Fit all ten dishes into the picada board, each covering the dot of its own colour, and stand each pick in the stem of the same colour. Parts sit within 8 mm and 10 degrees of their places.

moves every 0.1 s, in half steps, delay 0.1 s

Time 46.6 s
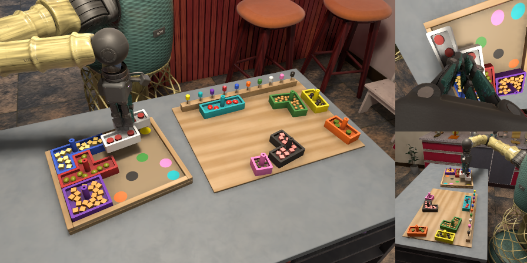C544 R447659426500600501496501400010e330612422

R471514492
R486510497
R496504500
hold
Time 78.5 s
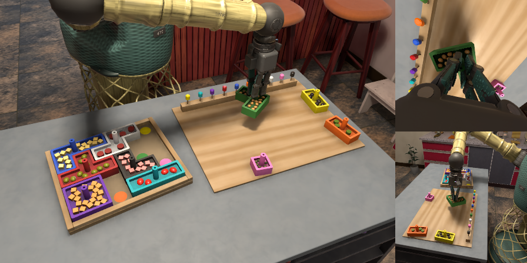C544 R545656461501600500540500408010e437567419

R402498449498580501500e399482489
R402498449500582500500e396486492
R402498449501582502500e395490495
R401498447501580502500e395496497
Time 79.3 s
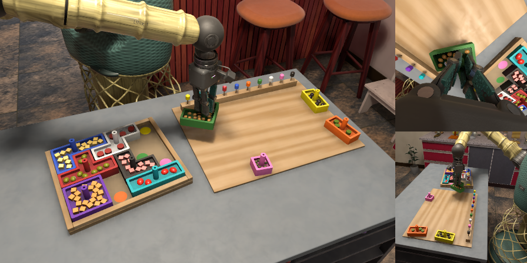C544 R503656439500600500430500428010e391564416

R399500448501580502500e388526510
R393504444501572502500e380540513
R390506441500564500500e375556516
R399510448498544501500e389566514
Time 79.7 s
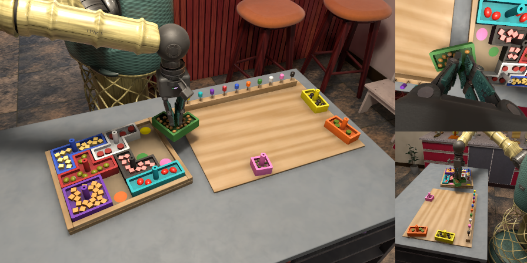C544 R482656428499600501403499477010e366570417

R419514459499524503500
R446516472499512503500
R470514484
R486510493
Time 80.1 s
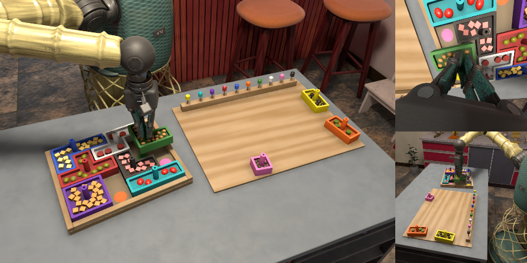C544 R464660419499600501400499500010e346583420

R497506497
hold
hold
hold
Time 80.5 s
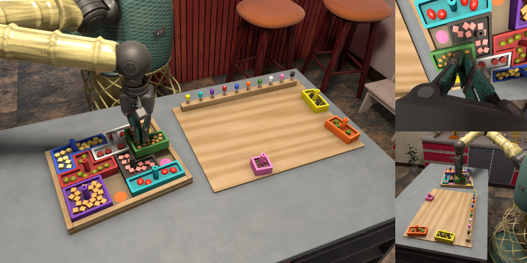C544 R463661418499600500400499500010e345585420

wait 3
R499500503
R499502503502496499500
R499504503
R499506503
R499508503
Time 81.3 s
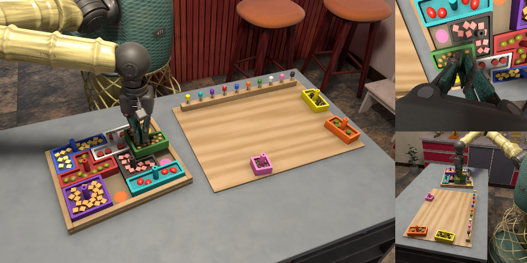C544 R462662418499600501400499499010e344586420

R501508502
R501510502
R501510502
R501508502
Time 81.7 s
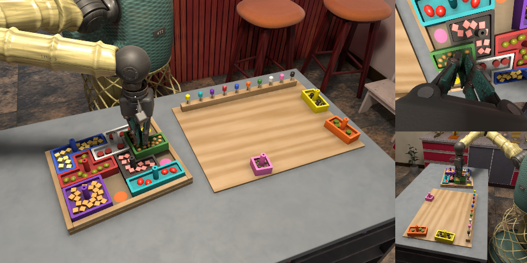C544 R462665418499600501400499498010e345586420

R501508502
R501508502
R501508502
R501508502
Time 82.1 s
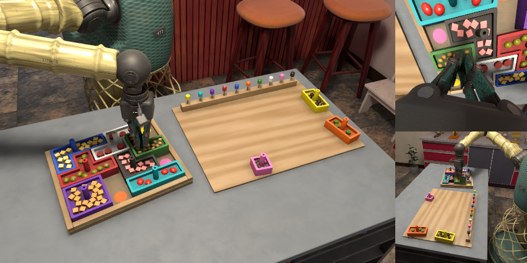C544 R462667418499600501400499498010e345586419

R501508502
R501508502
R500506500
R500502500
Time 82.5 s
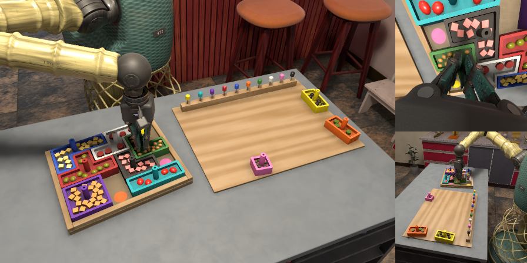C544 R462669418499600501400499498010e345587419

R501500502
hold
hold
R501502502500500500522
hold
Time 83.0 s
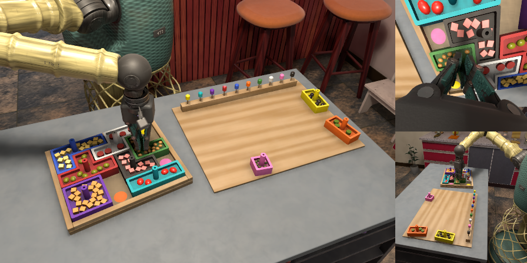C544 R462670418499600501400499498010e345587419

hold
hold
R500498500
hold
hold
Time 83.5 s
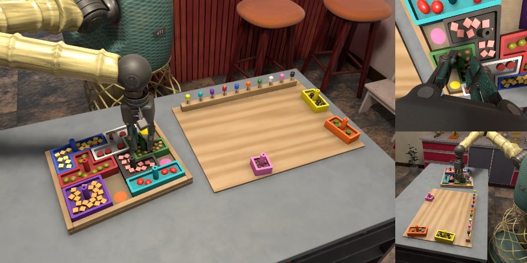C544 R462670418499600501400499498032e346587419

hold
R501486502e498502501
R501468502e493502503
R507442501500498500500
R519428503
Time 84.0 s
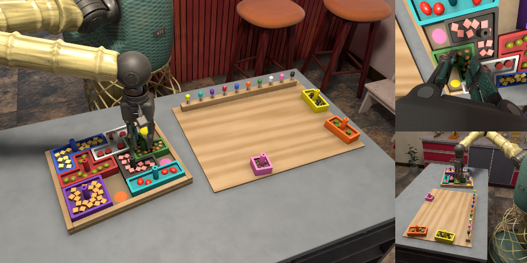C544 R462667418499600501400499498032e345587419

R542440509500496500500
R564466513501494502500
R594486519501488502500e599434484
R617496522500484500500e626436482
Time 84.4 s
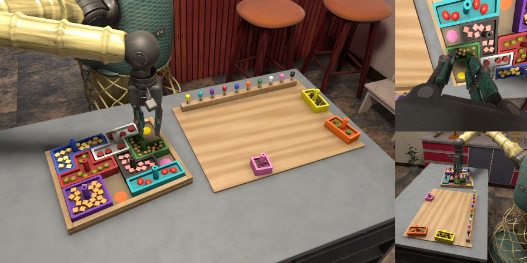C544 R470655419499600501400499495032e353576419

R631500525500480500500e640442485
R635500526499476498500e644454490
R636500528501474497500e642468493
R636500528501474497500e639478498
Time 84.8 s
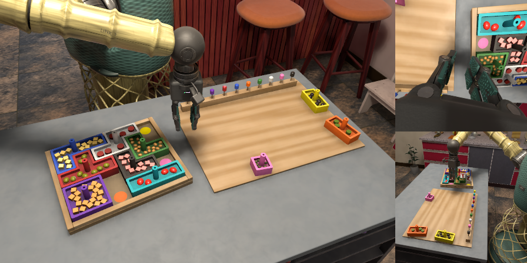C544 R496655424498600501402498481032e383564417

R635500526499474498500e637488503
R638500527499474498500e635496509
R638500527501472497500e630502513
R635500526501472497500e627508516
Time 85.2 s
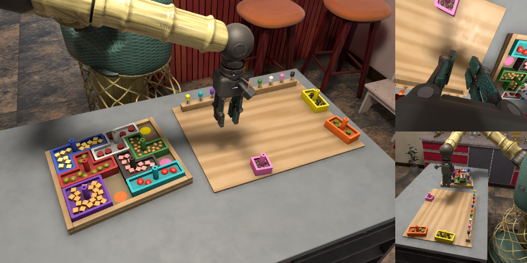C544 R525655430497600501407498463032e413560418

R634500524499474496500e625514521
R634500524499474496500e624520526
R635500526499474498500e622526531
R637500525499474498500e623530537
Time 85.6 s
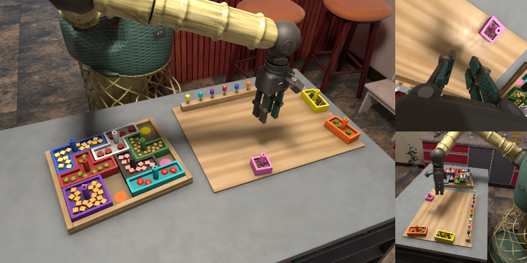C544 R554655435498600501416499445032e441563422

R634500524499474498500e620536542
R634498524499474498500e619540549
R634500524499476496500e619544556
R634502522499478496500e616548564
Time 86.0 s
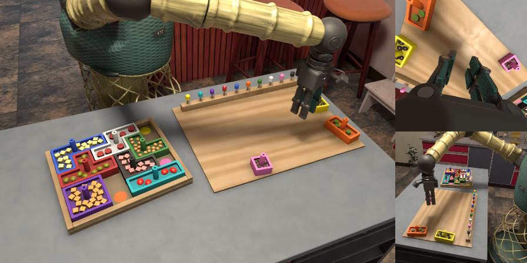C544 R583655441497600501429499430032e468571432

R627500522499482498500e613552571
R613504519497488499500e601552574
R586518515497492497500
R557534507
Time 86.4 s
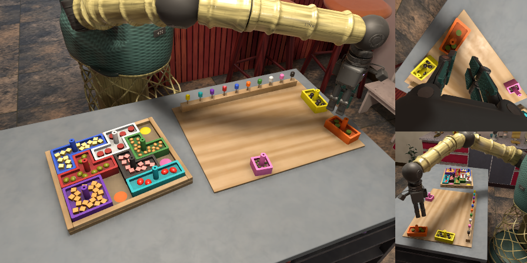C544 R610655446498600501438499421032e492582447

R528538500
R511534496499500498500
R502520499
R500508500
